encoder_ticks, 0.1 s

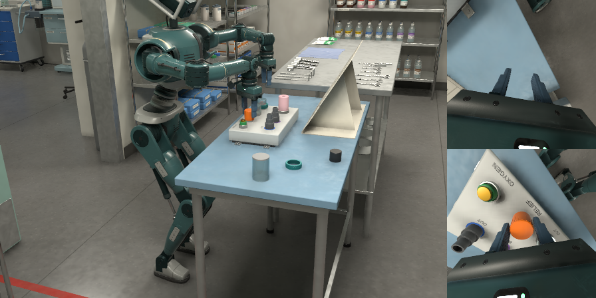R joints 90 34 -93 109 -91 87 -165, 417 -102 91, 0 0 -100, -86 51 0, 48. L joints 88 77 -87 124 -89 91 -88, 360 318 115, 0 -1 -100, -71 71 -1, 43. Torso joints 381. Base. Camera 1050 -1914 728, -36 85 -38, 93 38 -3
3072,2437,988,3285,1013,3035,171,48,3053,2919,1062,3456,1034,3086,1048,43,381,0,0,2048

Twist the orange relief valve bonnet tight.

3072,2437,988,3285,1013,3035,171,37,3053,2919,1062,3456,1034,3086,1048,43,381,0,0,2048
